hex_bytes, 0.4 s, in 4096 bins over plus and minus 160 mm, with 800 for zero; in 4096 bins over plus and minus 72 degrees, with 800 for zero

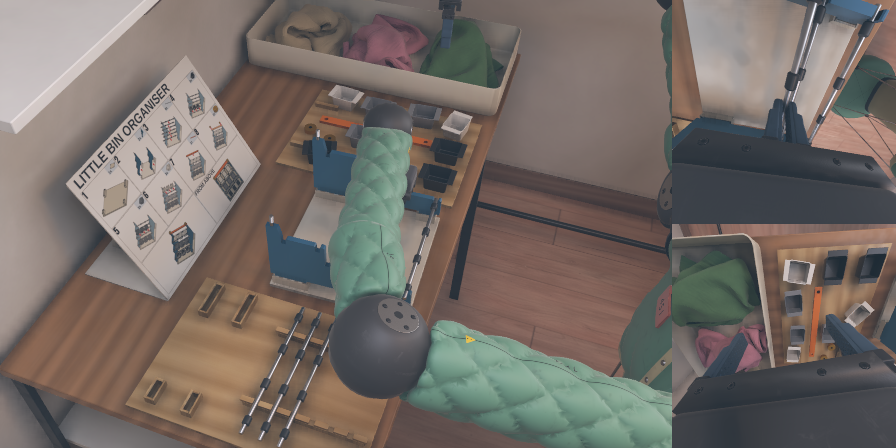R 243 846 1392, 0 100 0, -18 0 -98, 110. L 83 976 946, -1 100 0, 95 1 -31, 7. Camera 1105, 0 73 69, 100 0 0

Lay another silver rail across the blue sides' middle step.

7FE8028008008008000007EB80A913801807800FFF
